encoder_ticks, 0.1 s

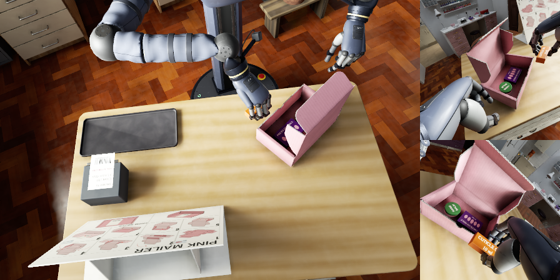R joints 89 41 -94 114 58 -62 54, 528 -79 122, 0 0 -100, 89 46 0, 22, tips 15 28 124, 20 65 125, 3 64 125, -13 63 122, -27 61 110. L joints 27 52 -20 128 63 -77 42, 464 181 138, -8 -37 -93, -98 21 0, 12, tips 15 -27 124, 15 -66 126, 6 -43 74, -10 -40 66, -21 -39 59. Torso joints 705. Camera 1003 -280 943, -45 4 -89, 28 95 -10
3061,2518,978,3342,2712,1347,2658,22,15,28,124,20,65,125,3,64,125,-13,63,122,-27,61,110,2359,2641,1818,3499,2760,1174,2528,12,15,-27,124,15,-66,126,6,-43,74,-10,-40,66,-21,-39,59,705

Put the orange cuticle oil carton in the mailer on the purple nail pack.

3051,2418,975,3264,2695,1342,2685,7,15,47,118,21,53,122,4,59,123,-12,60,121,-27,61,110,2357,2641,1818,3499,2759,1175,2528,12,15,-27,125,15,-66,125,6,-43,74,-10,-40,67,-21,-39,59,706
